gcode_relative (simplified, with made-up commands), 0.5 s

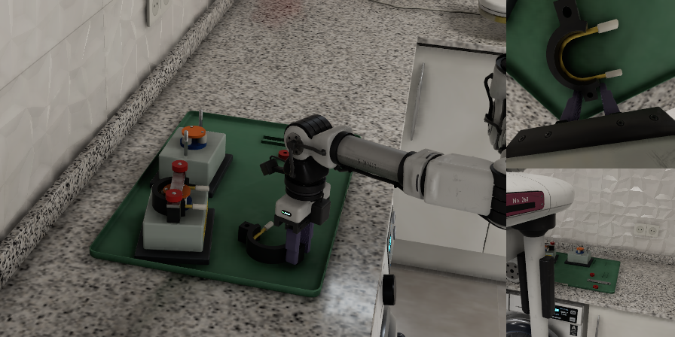R 563 232 925, 1 -1 -100, -22 -98 1, 33. Base. Camera 255 1425 1762, 28 -83 -48, -94 -34 5

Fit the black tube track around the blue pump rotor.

G91 G1 X0.1 Y-0.1 Z-0.3 A0.0 B0.3 C0.0 S0.0
